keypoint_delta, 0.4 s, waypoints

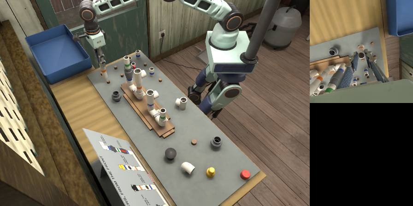R -291 765 869, -1 100 0, -56 0 83, 25. Base. Camera 926, -1 79 61, 100 1 0

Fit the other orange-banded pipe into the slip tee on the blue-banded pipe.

R551430375487501521516501479 B500500500
